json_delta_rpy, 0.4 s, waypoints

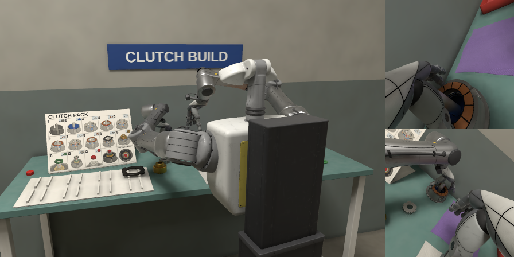R 562 15 213, 0 0 -100, 100 0 0, 104, tips 9 -10 133, 25 112 135, 7 113 135, -11 113 131. L 849 74 55, 1 -4 -100, -60 80 -3, 104, tips 9 8 132, 27 -136 123, 8 -108 138, -15 -139 120. Base. Camera -757 542 564, 90 -36 -25, -37 -93 0

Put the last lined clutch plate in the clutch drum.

{"right": {"position": {"x": -0.1, "y": -0.1, "z": 0.0}}, "left": {"position": {"x": -0.1, "y": 0.2, "z": -3.2}, "grip": 0.95, "thumb": {"thumb_x": 1.6, "thumb_y": -9.5, "thumb_z": 2.1}, "middle": {"middle_x": -0.2, "middle_y": 12.0, "middle_z": 0.7}, "ring": {"ring_x": 0.1, "ring_y": -0.2, "ring_z": 0.3}}}
